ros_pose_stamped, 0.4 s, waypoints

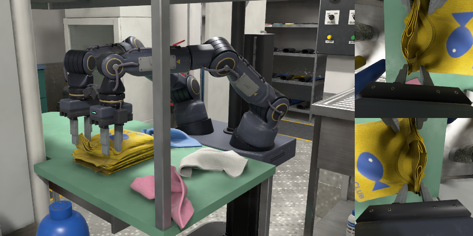R 651 -76 935, 6 0 -100, 100 6 6, 33. L 643 59 935, 6 0 -100, -100 -6 -6, 33. Base. Camera 1203 827 1267, -71 -66 -26, -68 73 0
right_pose: {position: {x: 0.6507, y: -0.0765, z: 0.9349}, orientation: {x: 0.687, y: 0.726, z: 0.018, w: 0.021}}
right_gripper: {position: 0.0328}
left_pose: {position: {x: 0.6427, y: 0.0588, z: 0.9353}, orientation: {x: -0.728, y: 0.684, z: -0.020, w: 0.019}}
left_gripper: {position: 0.0327}
base: {forward: 0.0000, left: 0.0000, turn_left: 0.000}

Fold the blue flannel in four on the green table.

right_pose: {position: {x: 0.6765, y: -0.0750, z: 0.9414}, orientation: {x: 0.684, y: 0.724, z: 0.066, w: 0.066}}
left_pose: {position: {x: 0.6674, y: 0.0609, z: 0.9417}, orientation: {x: -0.725, y: 0.682, z: -0.064, w: 0.070}}
base: {forward: 0.0003, left: 0.0002, turn_left: 0.000}
